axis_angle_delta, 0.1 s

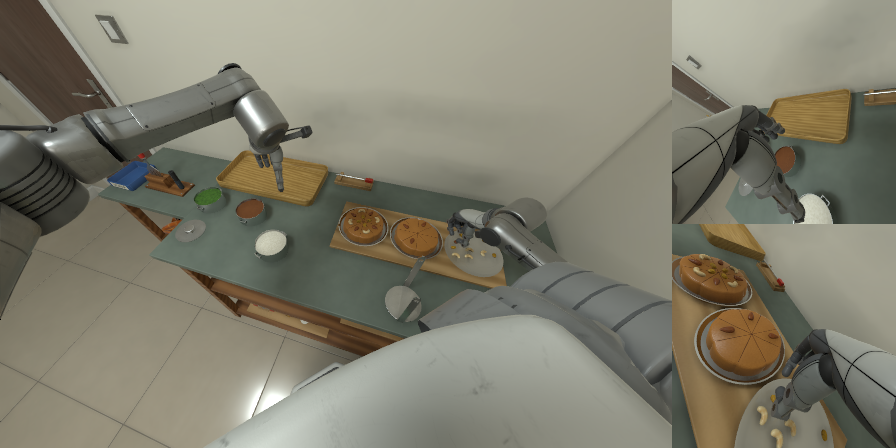R 328 -597 882, -6 2 -100, 98 -20 -7, 8, tips 17 34 122, 18 68 124, 7 47 80, -11 43 71. L 663 -122 1090, 0 0 -100, -100 0 0, 104, tips 9 10 133, 25 -112 135, 7 -113 135, -11 -113 131. Base. Camera 122 -38 1504, 56 -29 -78, -46 -89 0

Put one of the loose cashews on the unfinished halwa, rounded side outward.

right position: -2.3 -3.7 -0.2; rotation: 0.02 0.13 -0.99 12.1; gripper: 0.7; thumb: 0.0 0.0 0.0; index: 0.0 0.0 0.0; middle: -0.1 0.0 -0.1; ring: 0.0 0.0 0.0
left position: 0.0 0.0 0.0; rotation: -0.41 -0.91 0.07 0.1
base: 0.0 0.0 0.0
